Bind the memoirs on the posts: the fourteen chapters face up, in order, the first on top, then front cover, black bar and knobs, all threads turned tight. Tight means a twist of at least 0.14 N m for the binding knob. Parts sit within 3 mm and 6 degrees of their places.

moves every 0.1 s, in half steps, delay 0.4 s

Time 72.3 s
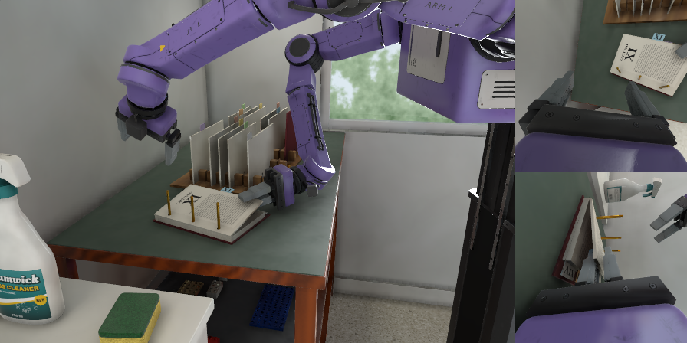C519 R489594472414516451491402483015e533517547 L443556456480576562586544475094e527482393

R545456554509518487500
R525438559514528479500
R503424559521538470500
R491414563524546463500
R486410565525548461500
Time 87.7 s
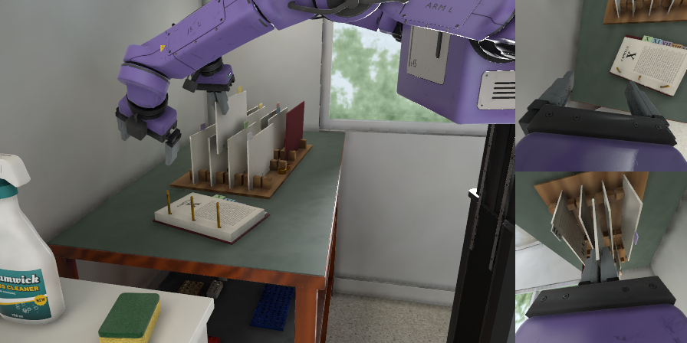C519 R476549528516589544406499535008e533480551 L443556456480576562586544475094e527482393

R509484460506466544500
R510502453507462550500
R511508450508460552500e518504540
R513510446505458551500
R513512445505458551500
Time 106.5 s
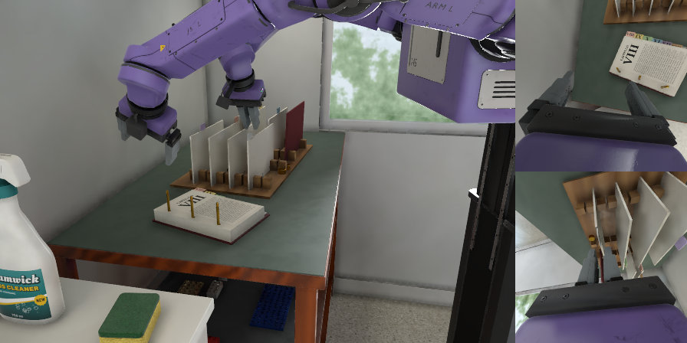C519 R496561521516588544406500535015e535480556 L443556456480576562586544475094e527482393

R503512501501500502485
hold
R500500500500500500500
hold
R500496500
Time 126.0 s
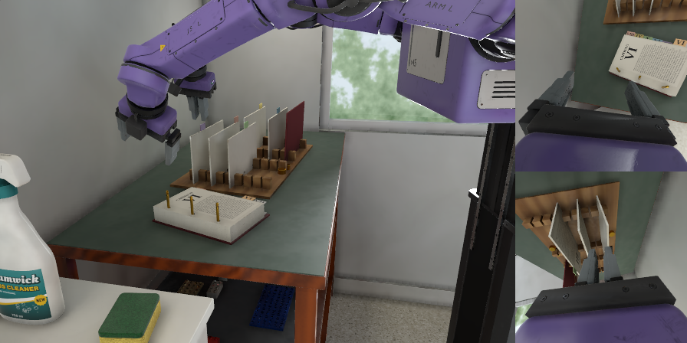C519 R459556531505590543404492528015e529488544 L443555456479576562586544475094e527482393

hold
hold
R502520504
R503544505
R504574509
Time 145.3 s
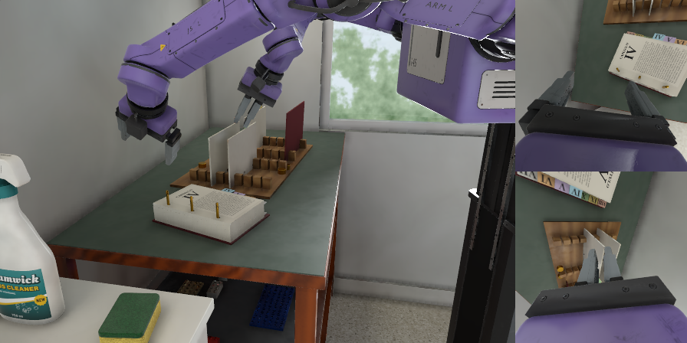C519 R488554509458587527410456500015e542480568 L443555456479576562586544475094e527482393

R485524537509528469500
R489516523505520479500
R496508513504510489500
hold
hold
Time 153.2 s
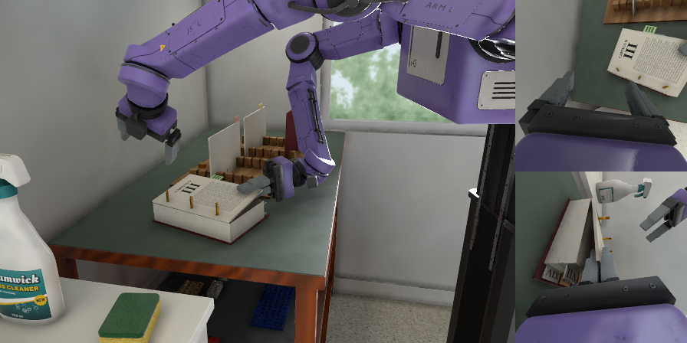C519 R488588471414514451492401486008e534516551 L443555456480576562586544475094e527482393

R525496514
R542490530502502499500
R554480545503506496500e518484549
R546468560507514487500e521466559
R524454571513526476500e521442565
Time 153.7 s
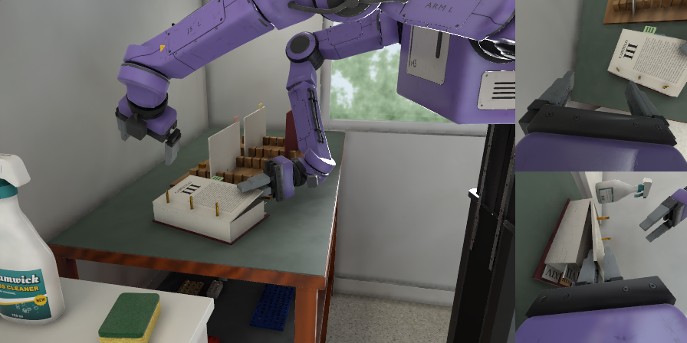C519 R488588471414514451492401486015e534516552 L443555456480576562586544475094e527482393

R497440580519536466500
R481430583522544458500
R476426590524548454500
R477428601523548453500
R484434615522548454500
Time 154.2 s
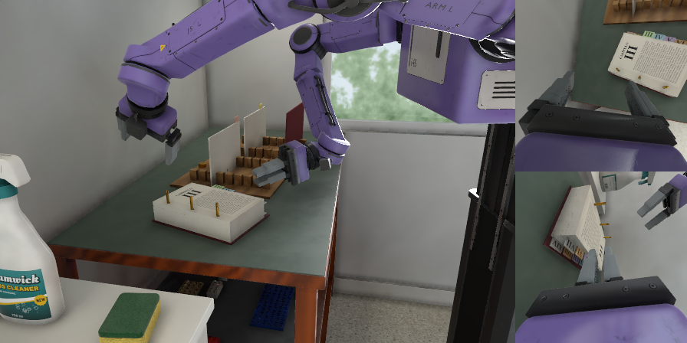C519 R497582483411524461481403482015e537511562 L443555456480576562586544475094e527482393

R488440629519546453500e567424563
R495446643516544452500e582442566
R499450655513542451500e596460571
R504454661512542452500e594472563
R507456666509542451500e589484552
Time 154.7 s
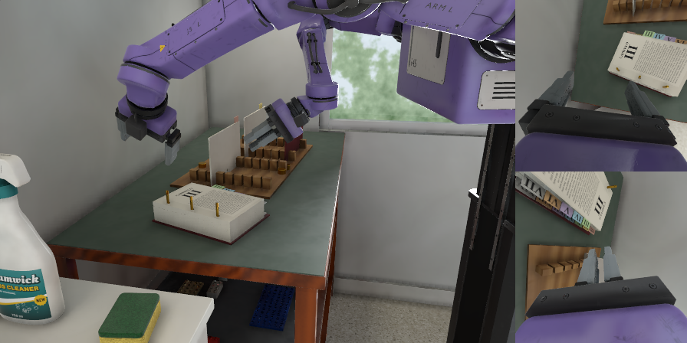C519 R492566505418557499444419480015e544489573 L443555455480576562586544475094e527482393

R508462668509542451500e569488535
R506472669508542449500e549492522
R502486669510542448500e519490506
R499500668511542445500
R495512661509540446500
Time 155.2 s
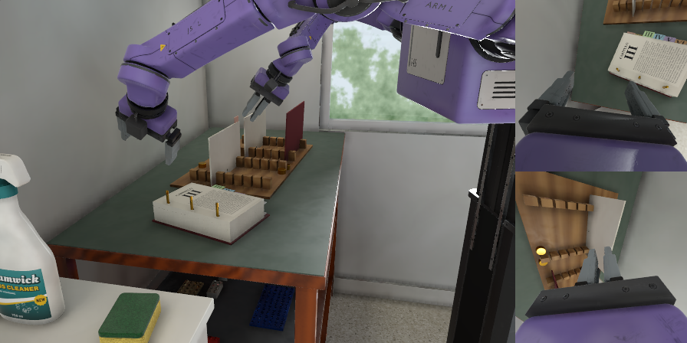C519 R493556539447581527416446496015e564480587 L443555456480576562586544475094e527482393

R494522653508540449500
R492524627507534456500
R493520593506524468500
R495510556504514480500
hold
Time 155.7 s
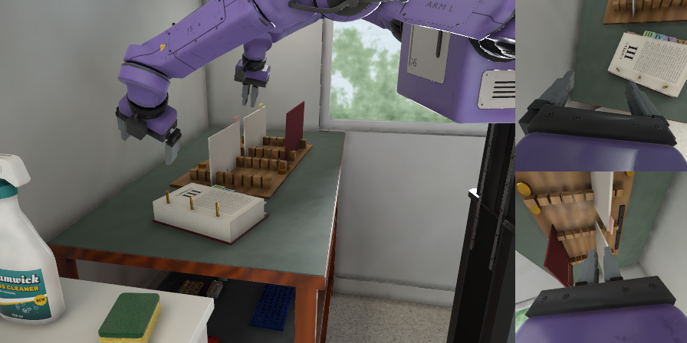C519 R493555575493591542404482521015e568478589 L443555456479576562586544475094e527482393

hold
hold
hold
hold
R500520504
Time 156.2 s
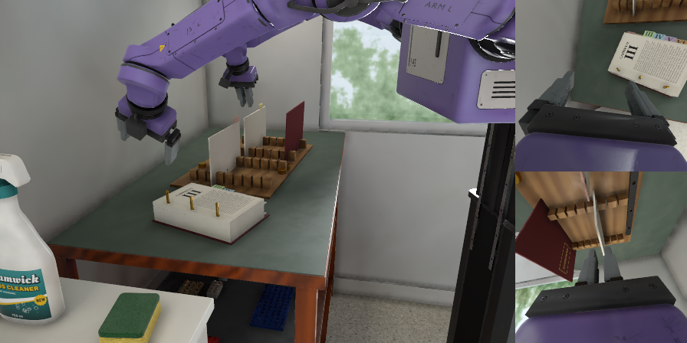C519 R492559591516589543406500535015e559478584 L443556456480576562586544475094e527482393

R503544505
R504574509
R503588510
R503580510
R503558505
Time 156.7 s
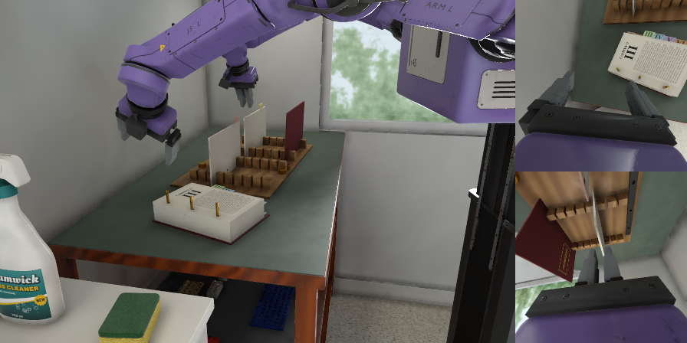C519 R492560591516588544406500535015e559478583 L443555456480576562586544475094e527482393

R501530502
R502512499501500502485
hold
hold
hold
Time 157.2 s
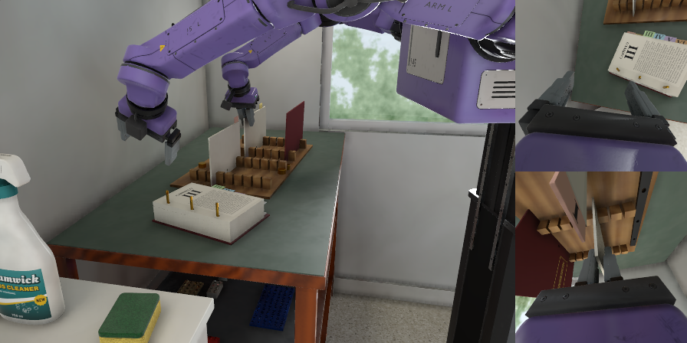C519 R492576593516588544406500535015e555485583 L443556456480576562586544475094e527482393

R500496500
R499480498
R499456498
R497416495
R499384494
R497360490
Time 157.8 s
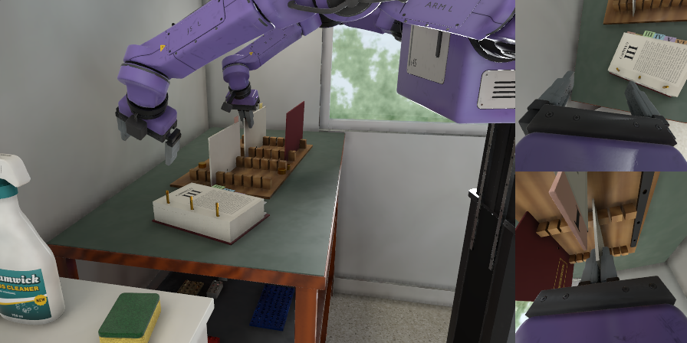C519 R493577593516588544406499535008e555486583 L443555456480576562586544475094e527482393

R499352489e526444498
R496352488
R496362484501498502500
R492388466503492510500
R489420443503484519500
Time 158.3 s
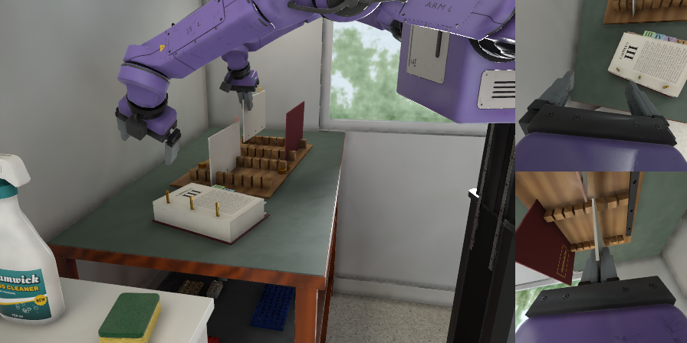C519 R492559592515589544406499535008e560478584 L443555456480576562586544475094e527482393

R483462412504474531500
R477492391504466545500
R475514374505462551500
R474520368504460554500
R475524365503458555500
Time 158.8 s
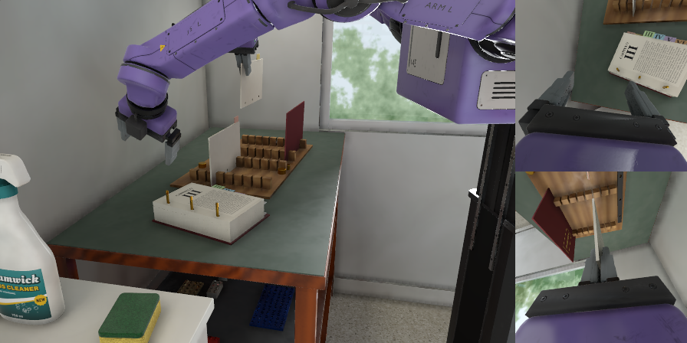C519 R491533588511589545405496532008e566467583 L443555456480576562586544475094e527482393

R476524362503458555500e486522503
R480528360500458554500
R483532359496456551500
R489542358490454547500
R496550357487454545500
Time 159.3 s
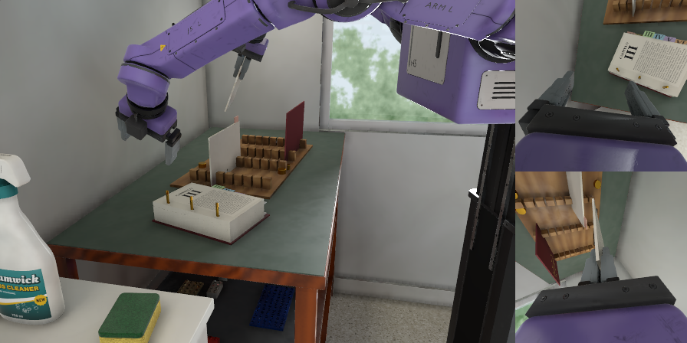C519 R485533560464582545409459503008e569469586 L443555456480576562586544475094e527482393

R504560355483454542500
R508568355479452539500e433552469
R514576352476450537500e430568468
R518580352473448536500
R523582354470446535500
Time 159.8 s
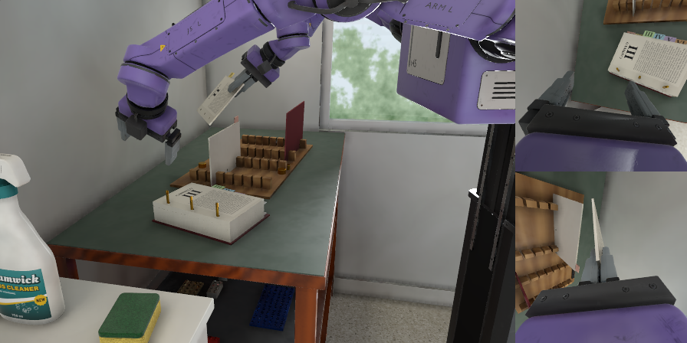C519 R482540530425561524434428479008e561473584 L443555456480576562586544475094e527482393

R527582357471446532500
R526576369474450529500
R525566385477458525500
R520550414483468520500
R514534444489478514500
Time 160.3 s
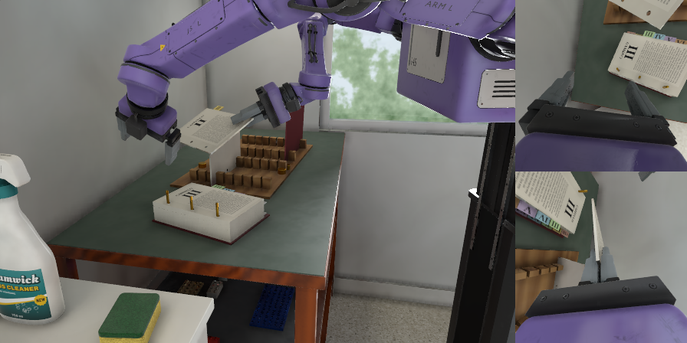C519 R485556498409538484466409476008e546487575 L443555456479576562586544475094e527482393

R508518471
hold
R501502497
hold
hold
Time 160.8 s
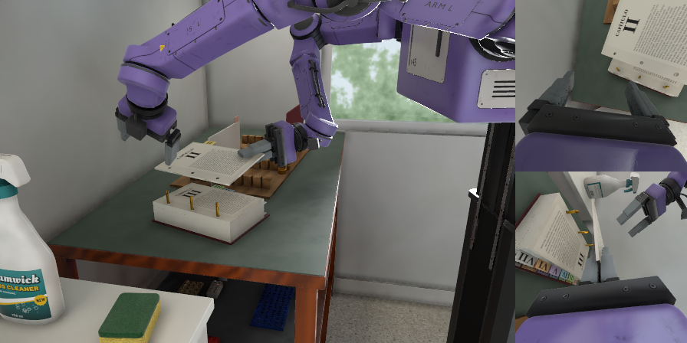C519 R489569475413517453489402484008e537504564 L443556455480576562586544475094e527482393

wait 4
R497512495498500501500
R493524490
R491538487497500504500
R490544485497500504500
R495544489e497538481
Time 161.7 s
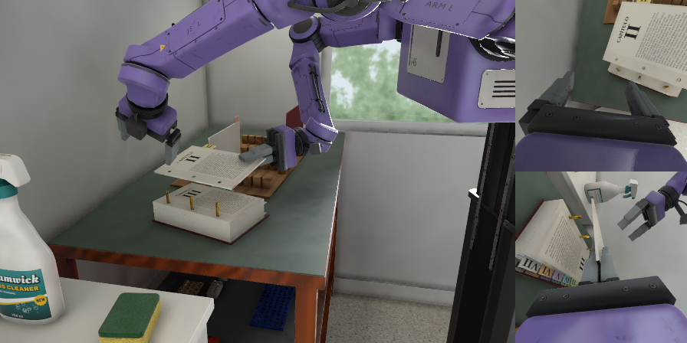C519 R490570473414516451491402485008e537505563 L443555456480576562586544475094e527482393

R497538495
R500534500
R500534500
R500536500
R500534500
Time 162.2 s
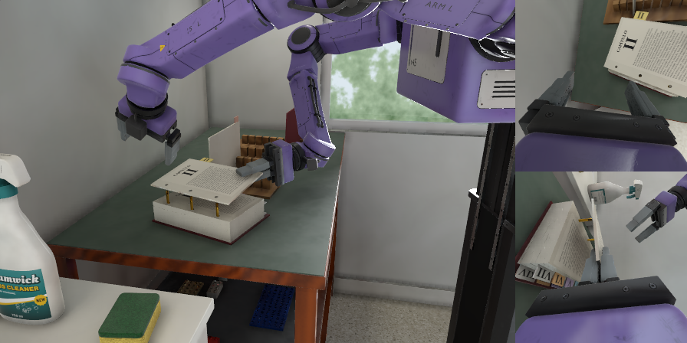C519 R488579471414513451492401487008e535511558 L443556456480576562586544475094e527482393

R500524500
hold
hold
hold
R500498500500500500510
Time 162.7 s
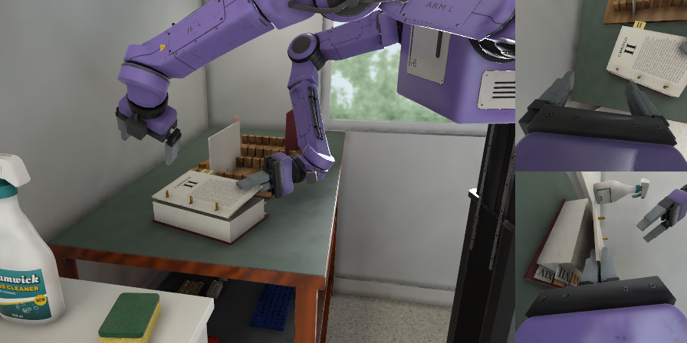C519 R488586471414513451492401487008e536517555 L443555456480576562586544475094e527482393

R500500500500500500507
R503500501
R515498508
R531494518
R547484532501502497500
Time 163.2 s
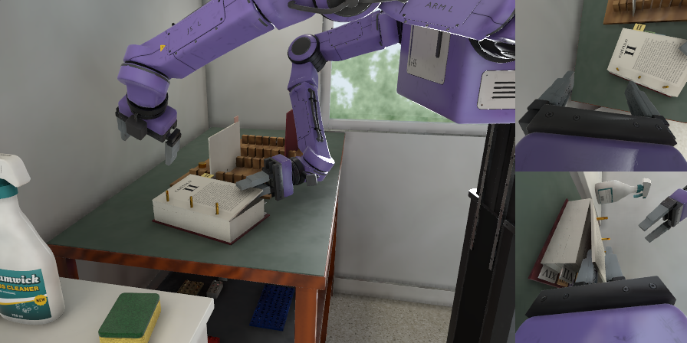C519 R488587471414514451492401487018e536518555 L443555456480576562586544475094e527482393

R554474545504508494500
R537452551509518487500
R513436554515530477500
R487420554520540468500e509422540
R473414554523546462500e505414529
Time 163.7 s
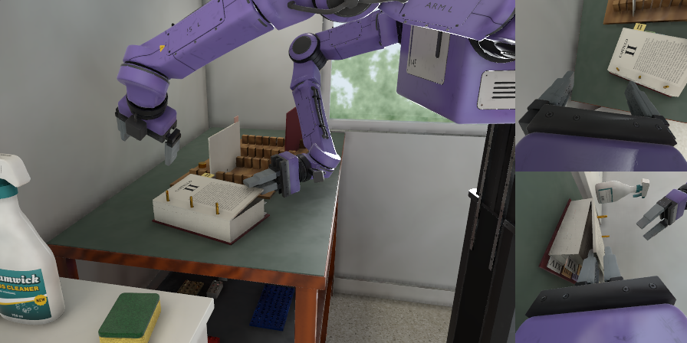C519 R493586474414515452491401486015e537517557 L443556455480576562586544475094e527482393

R466416557523546457500
R465422560522546455500
R464434563519546453500
R462444563518544451500
R461454566514544448500
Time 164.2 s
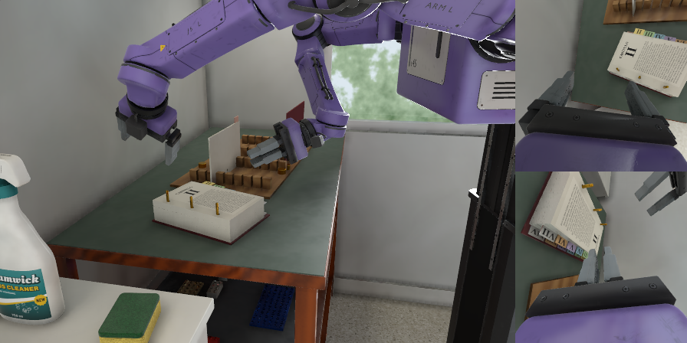C519 R494570486410537478467408479015e540504567 L443555456480576562586544475094e527482393

R460460567513544446500
R461464566511544445500
R463466565511542445500
R466474566508542445500e487480473
R464484567508542445500e480488465
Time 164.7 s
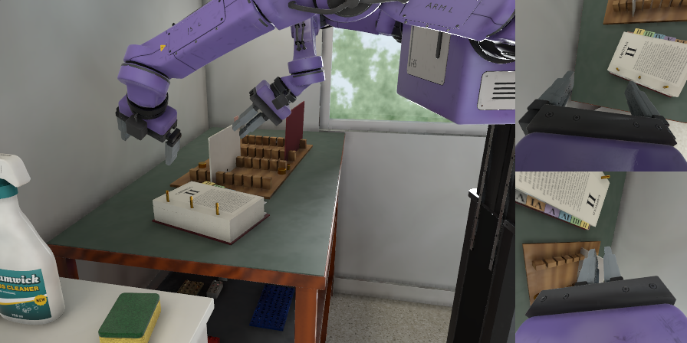C519 R485558501428568513431430485015e541487569 L443555456480576562586544475094e527482393

R465502569509542446500e470502453
R462516568509540446500
R464528567510540448500
R466534562508536453500
R473530549507528465500
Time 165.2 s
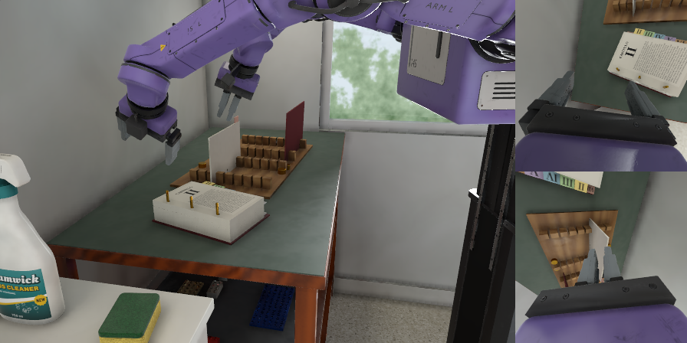C519 R477552516470588536407465508015e539481564 L443555456479576562586544475094e527482393

R483522533504518478500
R491510518504510489500
R497502508
hold
hold
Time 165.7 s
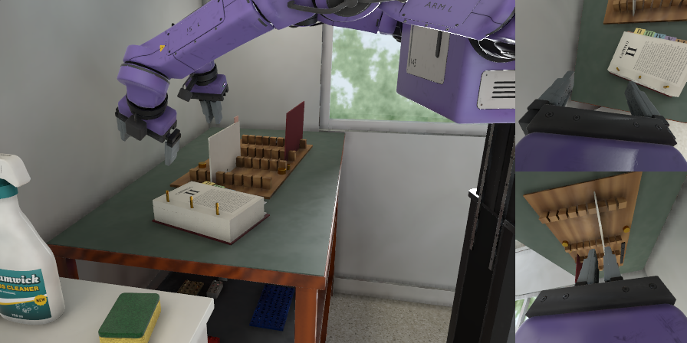C519 R470558529512589544405497532015e531485550 L443556456479576562586544475094e527482393

hold
R499520503
R500542504
R504572507
R503586510
R504580509
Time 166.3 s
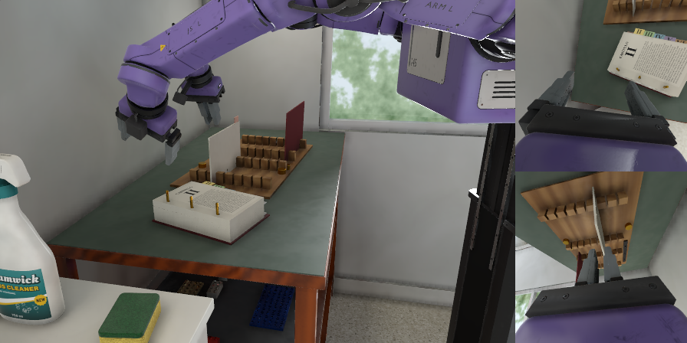C519 R469559530516588544406500535015e530487546 L443555456480576562586544475094e527482393

R503558505
R501530502
R502512499498500501485
R500502500
hold
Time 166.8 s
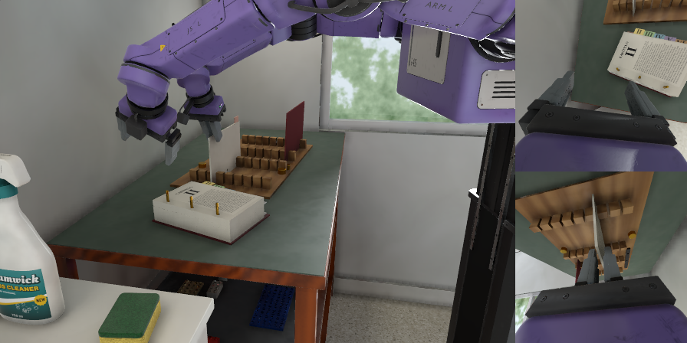C519 R470573532517588544406500535015e529495546 L443555456480576562586544475094e527482393

hold
R500496500
R500480500
R499456498
R500416496
R499384494
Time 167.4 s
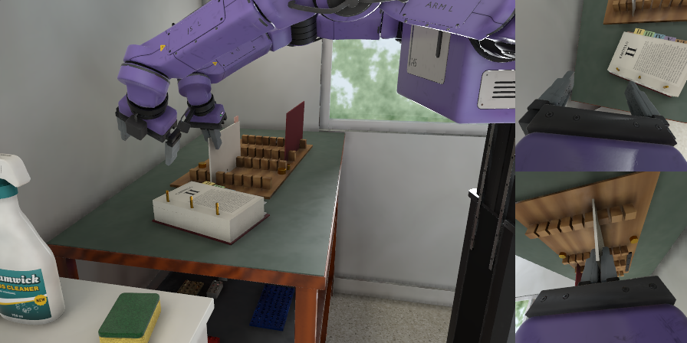C519 R470577532516588544406500535008e529497545 L443555456480576562586544475094e527482393

R498360492
R498354492502500499500
R499354489503498501500
R500362487502496504500
R504388480501492511500
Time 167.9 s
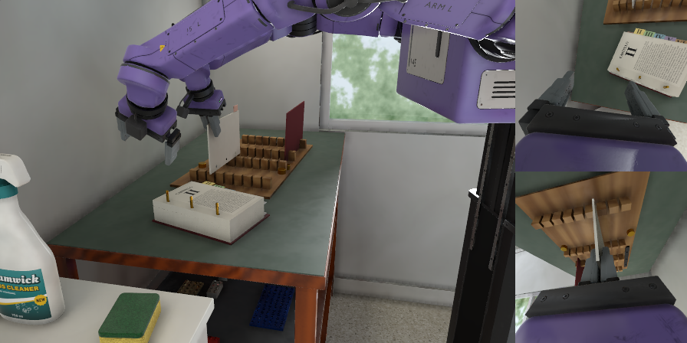C519 R469565531516589543406500535008e530490547 L443556456480576562586544475094e527482393

R506422472504484521500
R512464461505476533500
R516494452506468544500e526490552
R519512444505462551500e523504555
R521520438506460553500
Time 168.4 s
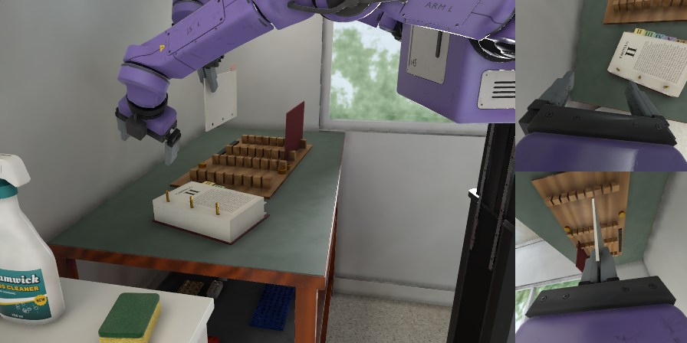C519 R469535529513589544406497533008e534473547 L443555456480576562586544475094e527482393

R522520436504458554500
R522522433504460554500
R522524433502458553500
R522530433500458549500
R522538433496456547500
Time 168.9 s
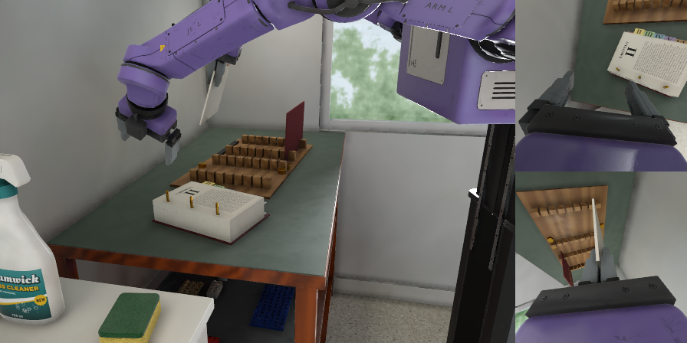C519 R472532518473584547407465509008e539469557 L443555456480576562586544475094e527482393

R524546432491456545500
R526556431485454541500e489546510
R526564431479452539500e487558511
R525572429476450537500e487572515
R528578430472448534500
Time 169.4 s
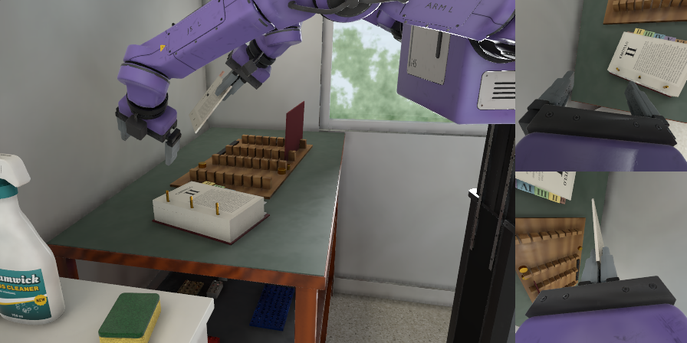C519 R477538504430564531429432482008e540472560 L443555456480576562586544475094e527482393

R530584429471448532500
R530582431470448530500
R529576437473452527500
R525568447479458524500
R519550462485468519500
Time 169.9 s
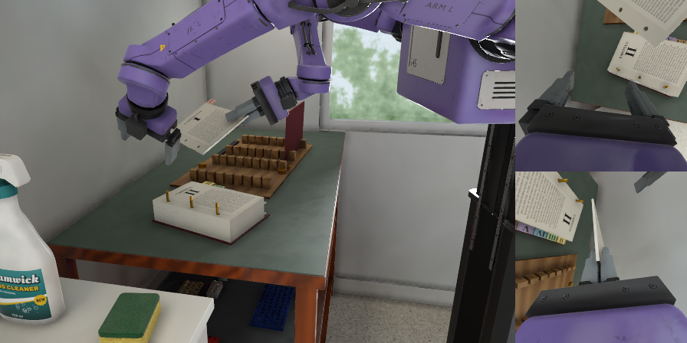C519 R482552488409542493461411474008e538484563 L443555456480576562586544475094e527482393

R513534476489478514500
R505516488
R503508496
hold
hold
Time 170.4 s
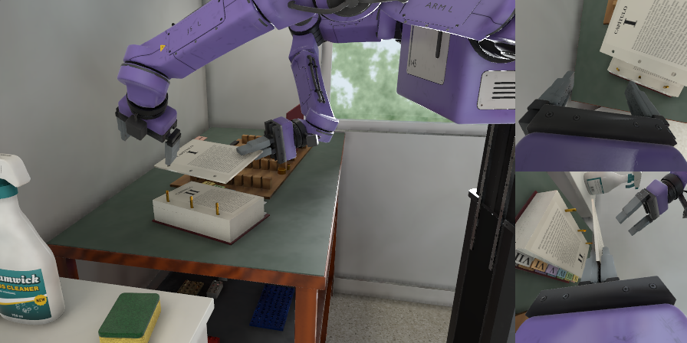C519 R489568475412519456487402483008e536502562 L443555456480576562586544475094e527482393

hold
hold
hold
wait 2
R495516494
R492532488498500501500
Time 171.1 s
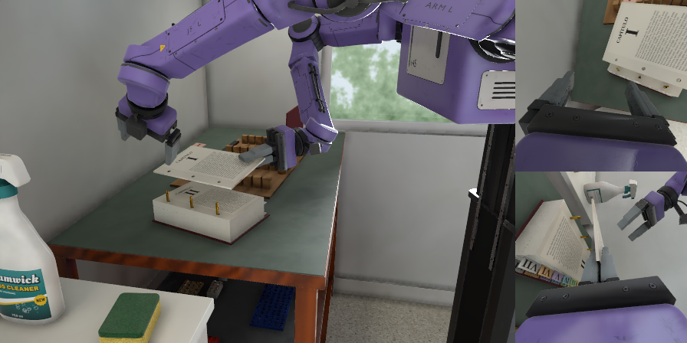C519 R490570473414515451491402485008e536504562 L443555456480576562586544475094e527482393

R490546485
R492548488496500502500
R496546493
R499542498
R500540500e503532487
R500538500e504530491
R500528500
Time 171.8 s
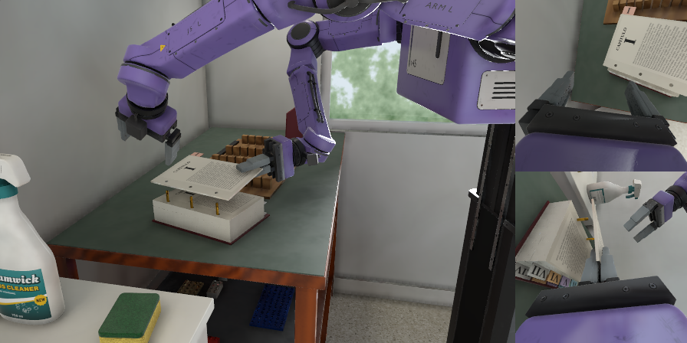C519 R488576471414514451492401486008e535509558 L443555456480576562586544475094e527482393

R500516500
hold
hold
hold
R500498500500500500510
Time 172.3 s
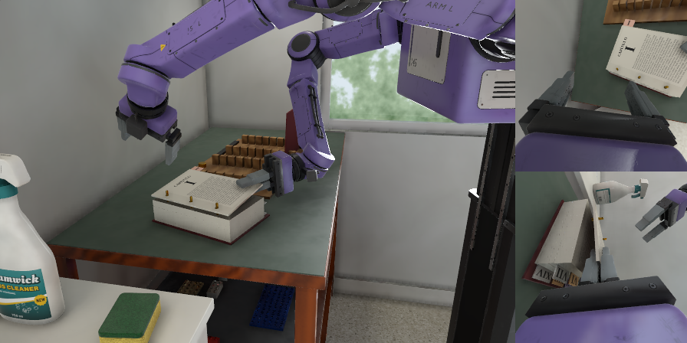C519 R488585471414513451492401487008e535516555 L443555456479576562586544475094e527482393

R500498500500500500507
hold
R500500500
hold
hold
R503500501
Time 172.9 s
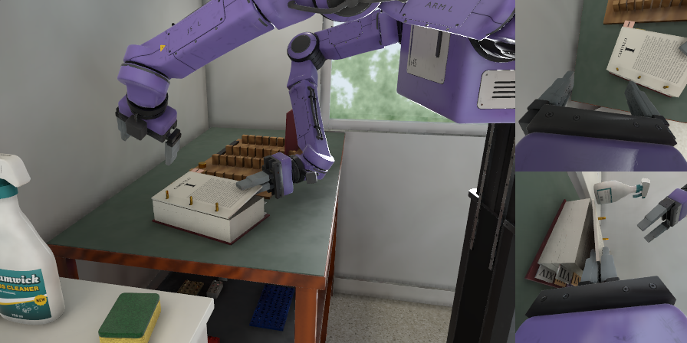C519 R488586471414514451492401487008e535516554 L443555456480576562586544475094e527482393

R515498508
R531494518
R547488532503502496500
R556482541503506492500
R546474551507514483500
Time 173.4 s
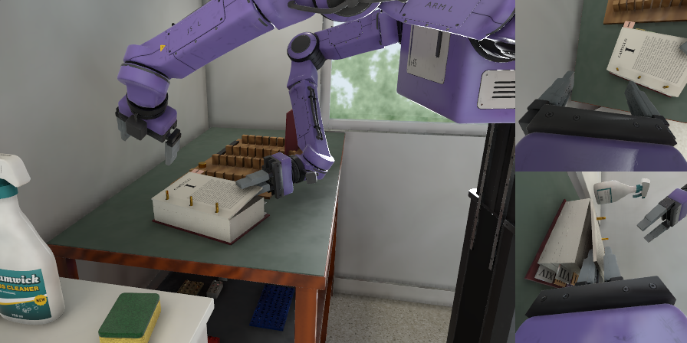C519 R488586471414514451492401487015e535516554 L443555456480576562586544475094e527482393

R529468555513520471500
R508458556516528461500
R495456558519532453500
R492452560519536448500
R495452565521538447512
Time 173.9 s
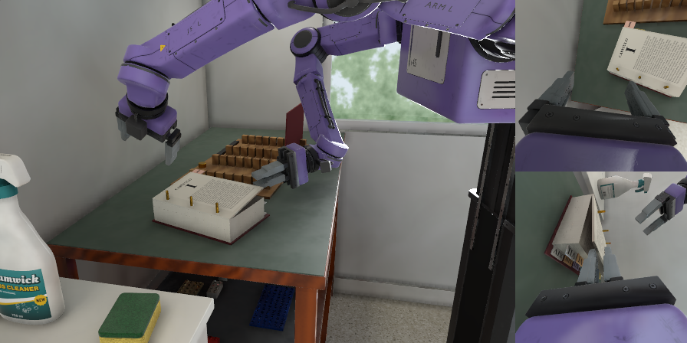C519 R497582479413521456484402485015e538513562 L443555456480576562586544475094e527482393

R502452575521538447500
R507452586523538448500e535420530
R514450600524540450500e545428536
R523450614526540449500
R532450627527540451500
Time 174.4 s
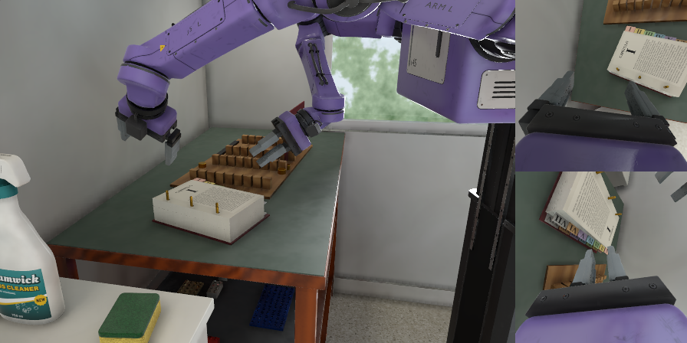C519 R497573493419556483447417480027e541495570 L443555456480576562586544475094e527482393

R537452638528542453500
R541452645528542453500
R543454649528542453500
R545460649524542454500e564480535
R550470649521542456500e562494534
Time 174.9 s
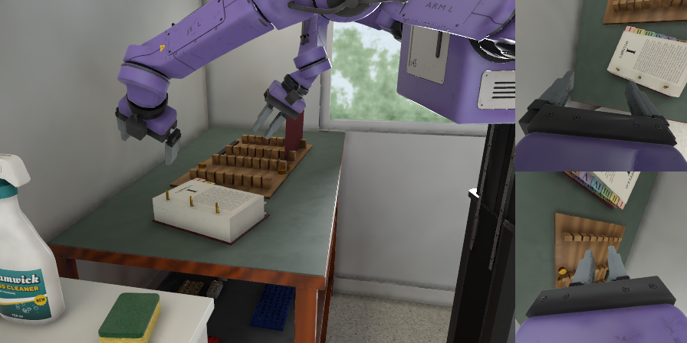C519 R501562516445582516417446488027e552479578 L443555456480576562586544475094e527482393

R555484647514540462500
R559496645511540463500
R560506638506538468500
R555512624502534472500
R543514595501526479500
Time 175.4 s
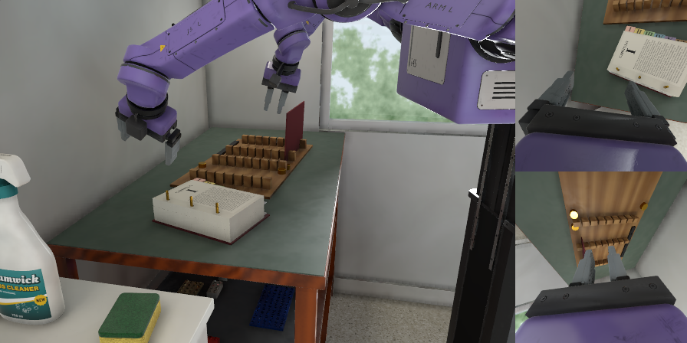C519 R511554548483589542403478509027e566473586 L443555455480576562586544475094e527482393

R530510565500518487500
R515506535
hold
R502500504502502499500
R501498502
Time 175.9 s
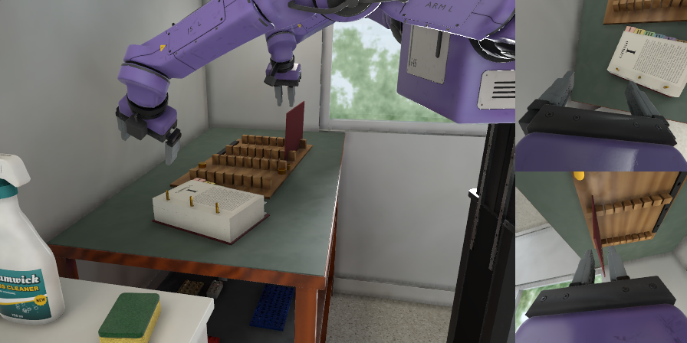C519 R523556575513589544405498532027e581479594 L443555456480576562586544475094e527482393

hold
hold
R501516502
R502534504
R504560507
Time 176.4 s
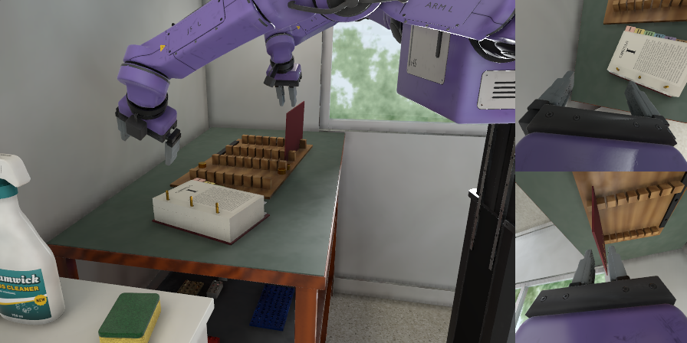C519 R524556578516588544406499535027e583480595 L443555456480576562586544475094e527482393

R504572509
R504566509
R504548507500500500500
R501524502
R502510499500500500473
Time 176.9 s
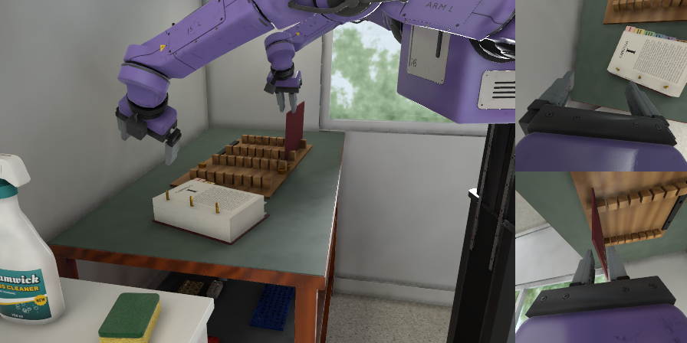C519 R525563578516588544406499535027e582482595 L443555456479576562586544475094e527482393

hold
hold
hold
R500496500
R499480498
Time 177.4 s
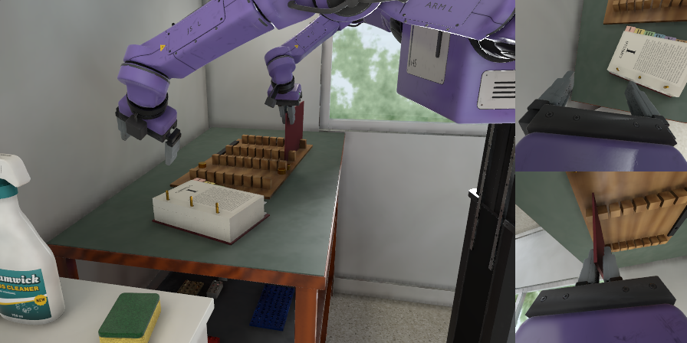C519 R525571580516588544406500535008e579484595 L443555456480576562586544475094e527482393

R497456495
R496418488e521484503
R492388479501498502500
R480388461502490508500
R467408438504482516500
R449444407506470526500
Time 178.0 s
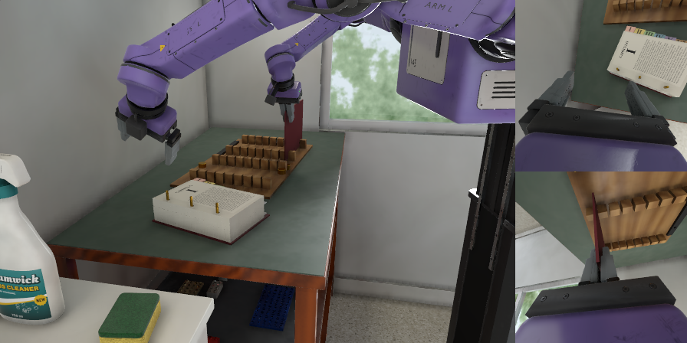C519 R525568579516588544406500535008e581483595 L443556456480576562586544475094e527482393

R432474382509462536500
R422496362510454542500
R418504353509450545500
R421508350504448545500
R425510350503448546500e404490434
